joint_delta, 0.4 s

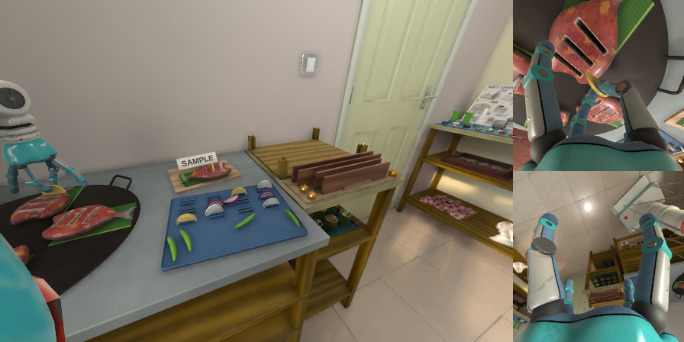R joints 89 101 -56 123 122 -105 -42, 300 -379 424, 0 0 -100, 0 100 0, 126, tips 0 -73 123, 72 0 123, 0 72 123, -72 0 123. L joints -45 69 30 84 -99 75 22, 122 732 76, 1 0 -100, 62 79 0, 0, tips 0 7 123, 75 0 122, 0 -6 123, -76 0 122. Torso joints 529. Base. Head 40 27. Camera 145 59 333, 68 57 -45, 64 -77 0

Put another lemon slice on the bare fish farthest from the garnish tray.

Ri500500500 L509488491408509482396500t500491495i500500500m500513492r501500500 B500500500
